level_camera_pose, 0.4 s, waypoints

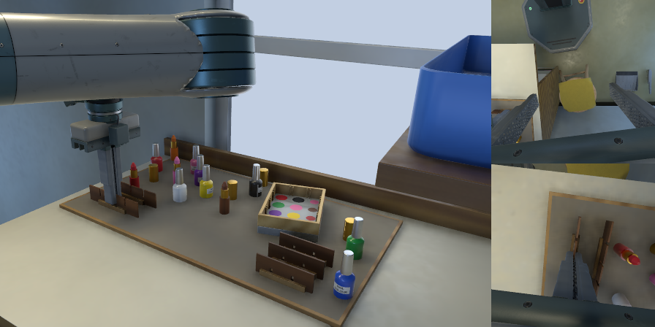R -260 383 774, 0 100 0, 54 0 84, 2. L -623 94 758, 0 100 0, -93 0 38, 128. Base. Camera 419, 1 36 93, 100 -3 0
R435596444500600500554500584002 L344523439500600500407500538128 B500500500

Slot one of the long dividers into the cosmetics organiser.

R439585443500600500562500579000
